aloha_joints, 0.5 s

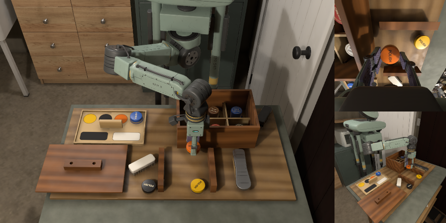R joints 44 111 -77 103 113 -97 -35, 681 93 111, 0 0 -100, 99 14 0, 47. Torso joints 566. Base. Camera 1466 131 1097, -68 -11 -72, -15 99 -1
[0.775, 1.934, -1.347, 1.804, 1.978, -1.690, -0.618, 0.39, 0.566, 0.000, 0.000, 0.000]

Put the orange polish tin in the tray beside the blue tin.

[0.951, 1.963, -1.156, 1.817, 2.073, -1.841, -0.851, 0.32, 0.566, 0.000, 0.000, 0.000]
